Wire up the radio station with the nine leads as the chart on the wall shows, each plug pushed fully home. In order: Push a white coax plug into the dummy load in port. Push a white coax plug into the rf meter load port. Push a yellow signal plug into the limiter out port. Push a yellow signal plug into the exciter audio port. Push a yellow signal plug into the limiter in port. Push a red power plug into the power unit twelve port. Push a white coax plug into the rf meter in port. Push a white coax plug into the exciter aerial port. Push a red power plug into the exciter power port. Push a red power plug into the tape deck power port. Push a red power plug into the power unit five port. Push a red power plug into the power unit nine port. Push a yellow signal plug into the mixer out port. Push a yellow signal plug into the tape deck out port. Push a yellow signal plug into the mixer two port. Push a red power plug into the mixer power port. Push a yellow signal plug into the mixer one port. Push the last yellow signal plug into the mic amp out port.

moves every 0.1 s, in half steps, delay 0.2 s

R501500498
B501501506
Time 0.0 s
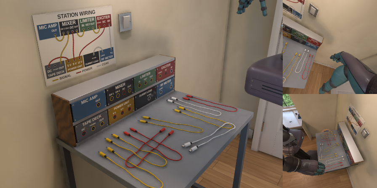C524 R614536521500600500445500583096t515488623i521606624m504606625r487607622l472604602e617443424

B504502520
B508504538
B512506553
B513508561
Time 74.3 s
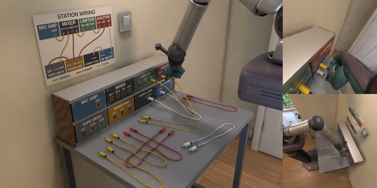C524 R531620554465591522554501584000t517539606i519551608m507545563r490543556l478542551e563496488

R482494509
R479494509
R479494509
R478494510
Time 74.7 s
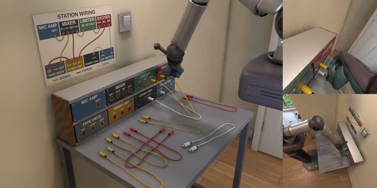C524 R530620555465591522554501584000t517539606i519551608m507545563r490543556l478542551e562496487

R480494512
hold
hold
hold
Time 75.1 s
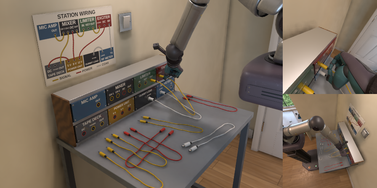C524 R530620555465591522554501584000t517539606i519552608m507545563r490543556l478542551e562497487

R490496505
R499498502t503517489i503485489m500500502r500499502l500499501
R500498500t502504496i501499496m499498506r500499504l501498505
Rt501494500i499509500m499497508r500497507
Rt501493500i499511500m499499508r500498507l500499504
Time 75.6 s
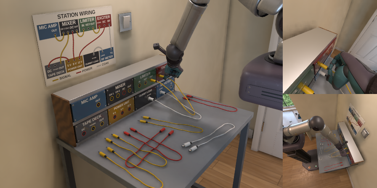C524 R530620555465591522554500584000t517539606i519552608m507545564r490543557l478541551e562497487

Rt500492502i498510501m500498504
R503498497498500499500t500496501i499504501m500500502l500500502
R505494497t500499500m500501502r500500502
R509478492i500498500m500501501l500500502
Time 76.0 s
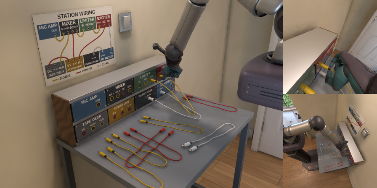C524 R529620555465591522554500584007t518532607i518563608m506542572r490540564l478539556e562496487

R516462482m500501502l500500502
R512456452502496501500
R501462419502492501500
R479478392502488501500
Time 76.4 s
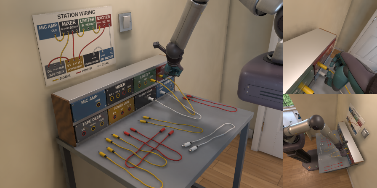C524 R531616554466591521554501584007t518531606i518562608m506543574r490540566l478539559e563491485

R459490381502488501500
R446506378500486503500
R443518378502484504500
R447542386502484504500
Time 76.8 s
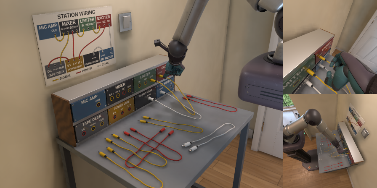C524 R527613537464591520548500588007t518531606i518562608m506543574r490540566l478539559e561486480

R454568397502484504500
R457592411500484503500
R464606425500484503500
R469610432502486504500
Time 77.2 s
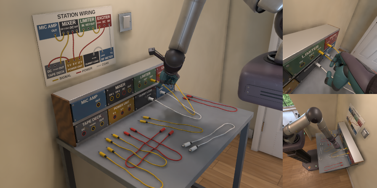C524 R518620519460590518540500591007t518531606i518562608m506543574r490540566l478539559e553493479

R472606437502486504500
R479588448502488504500
R484566463
R493538478
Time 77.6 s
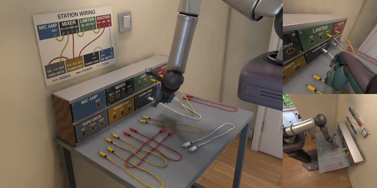C524 R513638508457589515533500594007t518531606i518562608m506543574r490540566l478539559e546510481

R496518489500498500500
hold
hold
hold
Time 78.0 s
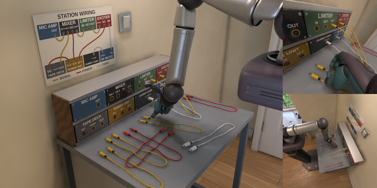C524 R511645504456589514530500595007t518531606i518562608m506543574r490540566l478539559e544515480

hold
hold
hold
R503498503
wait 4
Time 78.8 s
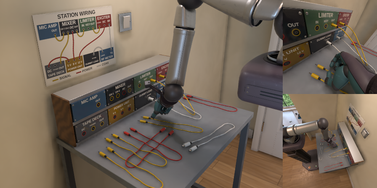C524 R511645504457589514530500595007t518531606i518562608m506543574r490540566l478539559e544515480

R493508505500506500500
R487518510500514500500
R482528511500518500500
R484534513500516500500
R488534508
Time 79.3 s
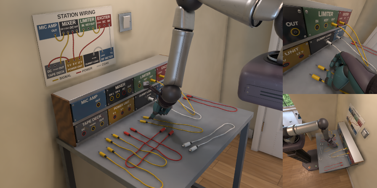C524 R509647506458589516535500594007t518531606i518562608m506543574r490540566l478539559e542518480

R495530503
R499520502
hold
Rt500501500
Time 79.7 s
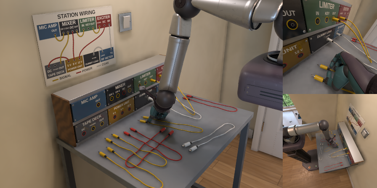C524 R507652507458589518539500592007t518531606i518562608m506543574r490540566l478539559e541523479

Rt500505500i501495500
hold
hold
R503502500i500495500
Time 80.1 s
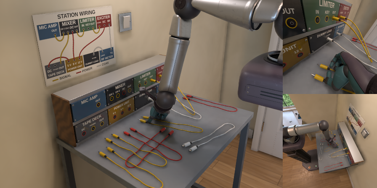C524 R507652507458589518539500592003t518534606i519558608m506543574r490540566l478539559e541523479

Ri500495500
Rt499502500i500495500
Rt499499500i500499500
Rt500507496i501493496m500500498r500500499l501500499
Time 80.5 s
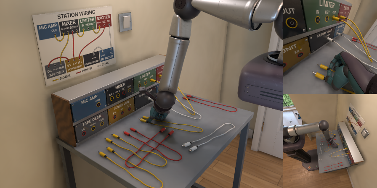C524 R507652507458589518539500592000t518535607i519554608m506543574r490540566l478539559e541523479

Rt501516491i503486490m500500497r500500497l501500497
Rt502521487i504481486m500500497
Ri504482487m500500497r500500497
Rm500500497r500500497l500500498
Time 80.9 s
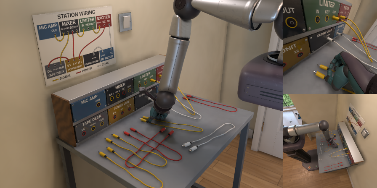C524 R507653507458589518539500592000t518537605i519553607m506543572r490540564l479539557e541523479

Rt502520487i504481486m500500497l500500498
Rm500500497r500500497l500501498
Rt502521487m500500497r500500497l501501498
hold
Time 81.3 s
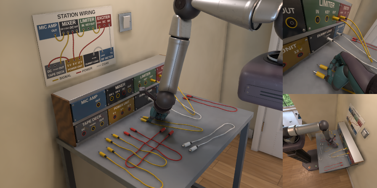C524 R507653507458589518539500592000t518537606i519552608m506544568r491540561l479540555e541523479

Rt503521486m500500497r500501497l500501498
R503492500
R503474500
R505450504500504500500t502520487i504482486m500501498r499501499l500501499
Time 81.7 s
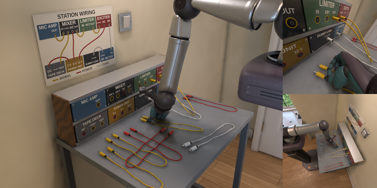C524 R507652507458589518539500592000t518537606i519552608m506544565r491541557l479541552e541523479

R508428509498510499500t502515491i503485490r499501499l500501498
R511412518498516496500t501511494i502489493m500501498r499501498
R513400524497524495500t501510495i502490494m500501499r500501499l500500499
R515390531495528493500t501511494i502489493r500502499
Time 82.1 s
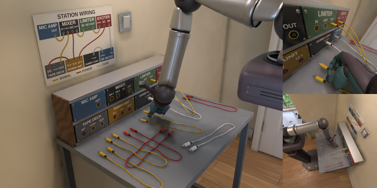C524 R508643508460590519543500590000t518538606i519552608m506545563r490542556l478542550e542514479

R515386534494530492500e539406497
R513396534494530492500t502514492i503487491r500501500
R506416536494526492500t502516491i503485490l500500501
R494446535497520495500t503518489i504484488m500500501
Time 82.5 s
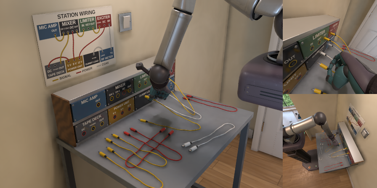C524 R511625514467592523557500582000t517538606i519552608m506545562r490543555l478542550e548498478

R484480534t502514492i503487491m501500500
R484500525t501510494i502490493m500500499
R488508514m499500500
R495504506500500500500
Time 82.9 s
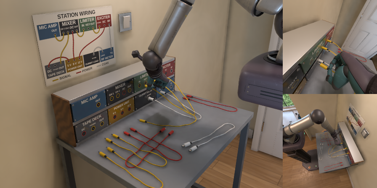C524 R509619519471593524564500577000t517538606i519552608m507545562r490543555l478542551e550496478

Ri502489493m500500501
hold
hold
R499498504494490495500
